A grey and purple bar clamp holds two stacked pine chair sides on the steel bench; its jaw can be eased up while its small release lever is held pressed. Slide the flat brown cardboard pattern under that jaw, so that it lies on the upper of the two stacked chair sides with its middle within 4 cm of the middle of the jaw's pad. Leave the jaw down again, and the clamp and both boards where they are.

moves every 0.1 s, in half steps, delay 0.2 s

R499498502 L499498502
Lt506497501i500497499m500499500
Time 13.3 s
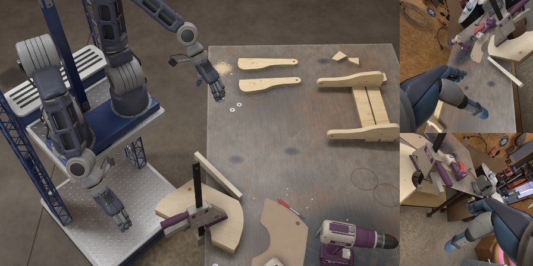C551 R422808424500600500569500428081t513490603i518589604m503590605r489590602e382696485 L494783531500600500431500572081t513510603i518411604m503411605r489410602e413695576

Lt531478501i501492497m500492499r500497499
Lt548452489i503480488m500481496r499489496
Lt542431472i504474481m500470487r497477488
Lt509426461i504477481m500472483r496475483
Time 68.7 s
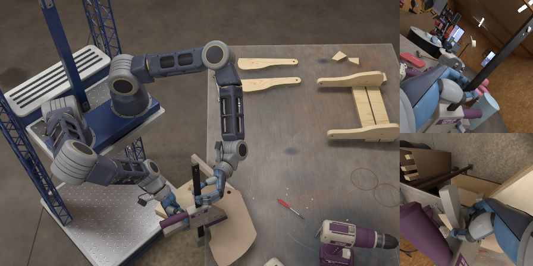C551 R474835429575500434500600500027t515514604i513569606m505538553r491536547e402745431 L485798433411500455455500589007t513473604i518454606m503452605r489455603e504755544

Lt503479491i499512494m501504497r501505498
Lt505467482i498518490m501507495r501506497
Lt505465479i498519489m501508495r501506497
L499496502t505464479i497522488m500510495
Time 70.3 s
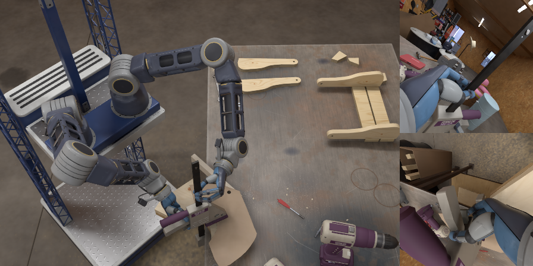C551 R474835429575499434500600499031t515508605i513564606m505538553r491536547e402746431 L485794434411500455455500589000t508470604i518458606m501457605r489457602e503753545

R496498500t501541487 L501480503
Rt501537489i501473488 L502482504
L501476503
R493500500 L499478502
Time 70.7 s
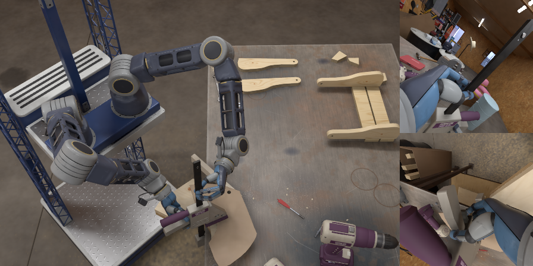C551 R474835429575499434500600500024t515511604i517557605m505538553r491536547e402745432 L486793434411500455455500589000t504469603i518458606m501457605r489456603e502751545

hold
hold
hold
Rt504534490i504473488
L496488502
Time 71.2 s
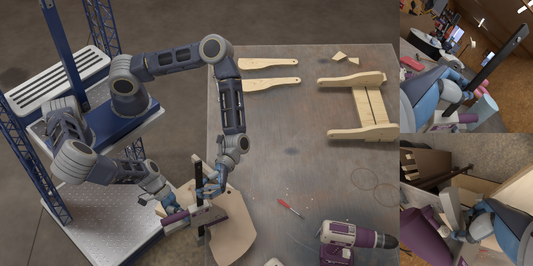C551 R474835429575500434500600500024t513511604i513557605m505538553r491536547e402745432 L486790434411500455455500589000t504469603i518458606m501457605r489456603e502750546

hold
hold
Rt503535489i501472486 L499492502
hold
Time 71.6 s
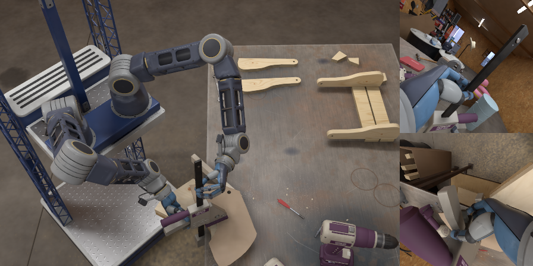C551 R474835429575500434500600500024t514511604i516558605m505538553r491536547e402745432 L486790434411500455455500589000t504469603i518458606m501457605r489456603e501749546

R496502500
hold
R494504501
hold
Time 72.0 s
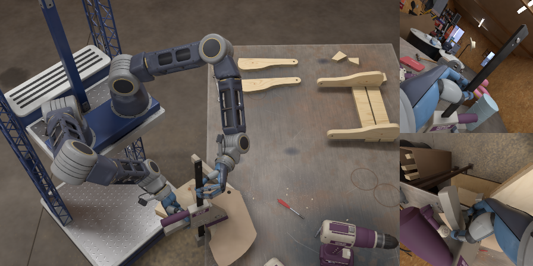C551 R474835429575500434500600500024t514511604i514557604m505538553r491536547e402745432 L486790434411500455455500589000t504469603i518458606m501457605r489456603e501749546

hold
hold
Rt502519497i501485496
Rt499500500i500499500
Rt500498500i500502500
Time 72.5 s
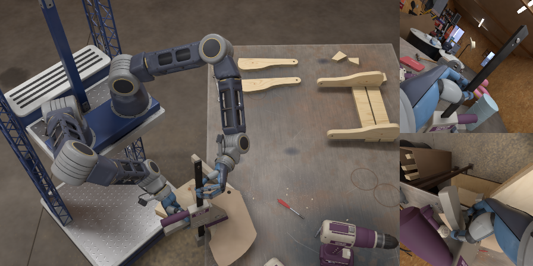C551 R474835429575499434500600500024t514511604i514557604m505538553r491536547e402746431 L486790434411500455455500589000t504469603i518458606m501457605r489456603e501749546

Rt501497500i501502500
Rt501493499i501508500m500499502r500499502
Rt500491499i500514500m500499506r500499504
Rt499495500i499513500m500499507r500499504
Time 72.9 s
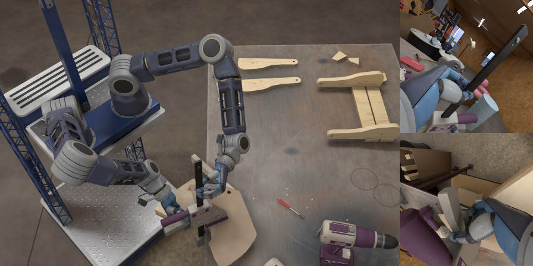C551 R474836429575500434500600500031t514507605i514563605m505538553r491536547e402746431 L486790434411500455455500589000t504469603i518458606m501457605r489456603e501749546

Rt499500500i499507500m500500506r500499505
Ri499501500m500500504r500499504
Rr500499504
R499496502
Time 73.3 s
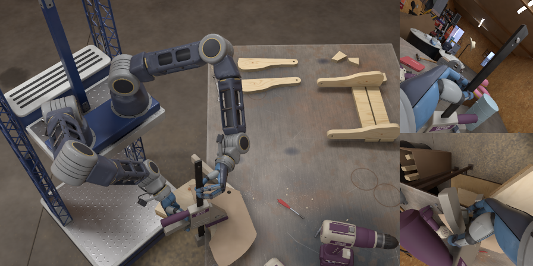C551 R474836429575500434500600500042t513502604i513576605m505536560r492534553e402746431 L486790434411500455455500589000t504469603i518458606m501457605r489456603e501749546

R499494502m500500501
R499492502t500501501
hold
hold
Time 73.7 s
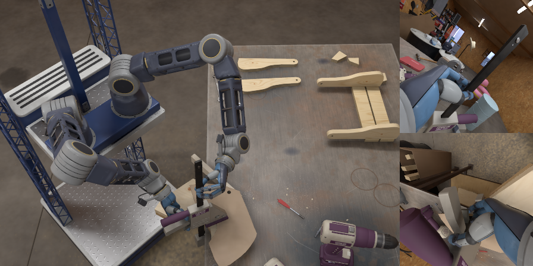C551 R474835429575500434500600500041t513503604i513575605m505536562r492534555e402745431 L486790434411500455455500589000t504469603i518458606m501457605r489456603e501749546

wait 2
L497498501t507481493i499512495m502505497r501503499
Lt501500500i500501500m500501500r500501500
L498496503t500502500i500498500m499498500r500498500
Lt500503500i499495501m499496500r500496500
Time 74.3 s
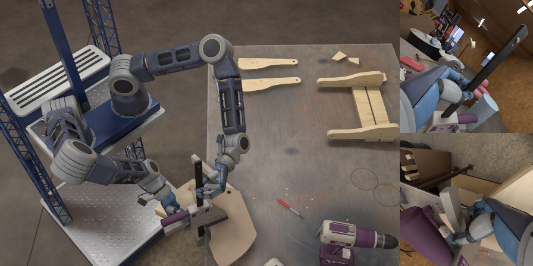C551 R474835429575500434500600500040t513503605i513575605m505536562r492534555e402745432 L486790434411500455455500589000t504470603i518457606m501457605r489456603e502750546

Lt503508500i499488499m500491499r499489500
Rt498499499 Lt506516501i500479499m500483500r500482499
Rt497499499 Lt507511501i499483499m502482500r500487500
Li500491499m501490500r500495499
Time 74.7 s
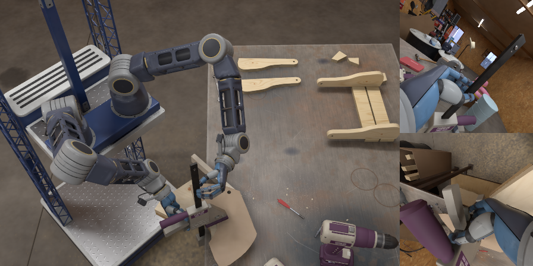C551 R474835429575500434500600500039t515504605i513575605m505536562r492534555e402745432 L486789434411500455455500589010t504474603i518452606m501452605r489451603e502749546

Rt496499499 Lt503500500i500499500m502497500r501496500
hold
R491498506501500503500 L507498504
R480500513504500505500t495499500 L519498512t501500500r500499500
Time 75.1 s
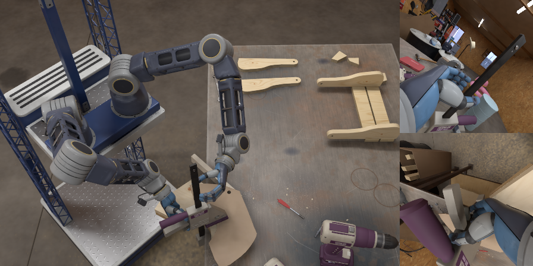C551 R474835429575500434500600500040t515504604i513575605m505536562r492534555e402745431 L486790434411500455455500589036t511485604i518436605m502436605r489439602e502749546

R471500520506500506500 L529498518
R466500521506500506500 L532498520
R467492522509500512500t502500501 L533496518
R469478523518500520500 L533498518
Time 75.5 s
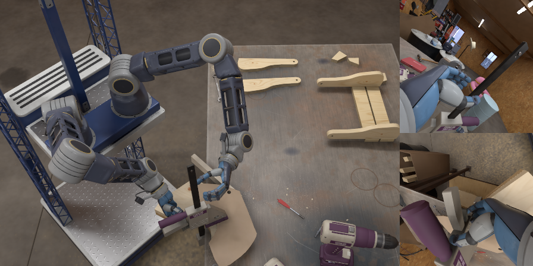C551 R470835431575504434497600502041t510503604i513576605m505536562r492534555e400743432 L490790436411500455455500589035t512485604i518437605m503437605r490436602e502749547

R472466523524500526500 L538492526
R472464523524500529500 L546482540
R473464525524500529500 L551476550
R473464525526500530500 L553476554
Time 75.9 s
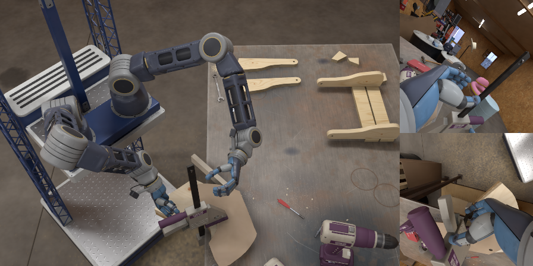C551 R464832436573521435484598514041t512503605i513575605m505536562r492534556e397731438 L498790440411500455455500589035t512485604i518437605m503437605r490436602e502749549

R481470519521500520500 L552474553
R494482510511502509500 L553474554
L541480540
R499498502500500500500 L518488520
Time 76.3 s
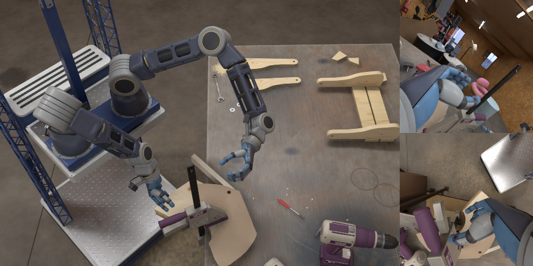C551 R459826441567545441466589529041t512503605i513575605m505536562r492534556e395714454 L509785451411500455455500589035t512485604i518437605m503437605r490436602e501746554

hold
hold
R497500501
hold
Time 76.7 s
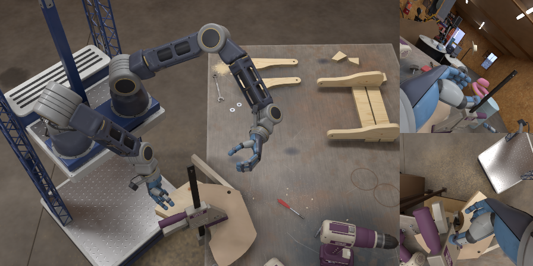C551 R459826441566547442465588531041t512503605i513575605m505536562r492534556e395713456 L515782457411500455455500589035t512485604i518437605m503437605r490436602e500746556

hold
L499498502
hold
hold
